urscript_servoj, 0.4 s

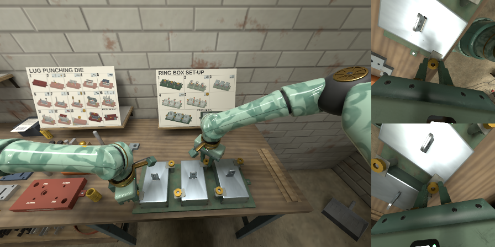R joints 108 21 -128 101 114 -65 132, 442 -110 86, 0 0 -100, 64 77 0, 26. L joints 86 46 -104 132 100 -95 -138, 324 165 92, 0 0 -100, -96 -27 0, 26. Torso joints 376. Base. Camera 138 -4 571, 76 -4 -65, -5 -100 0
servoj([1.8853, 0.3677, -2.2320, 1.7701, 1.9976, -1.1360, 2.3026]) # right
rq_move(195) # right
servoj([1.5092, 0.7982, -1.8121, 2.2971, 1.7498, -1.6574, -2.4006]) # left
rq_move(195) # left
set_torso([0.376])
set_base([0.000, 0.000, 0.0000])

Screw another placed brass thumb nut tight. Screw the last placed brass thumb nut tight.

servoj([1.9072, 0.3524, -2.2661, 1.7681, 2.0115, -1.0991, 2.5351]) # right
rq_move(255) # right
servoj([1.4908, 0.8038, -1.7938, 2.2965, 1.7603, -1.6731, -2.6911]) # left
rq_move(255) # left
set_base([0.000, 0.000, -0.0005])
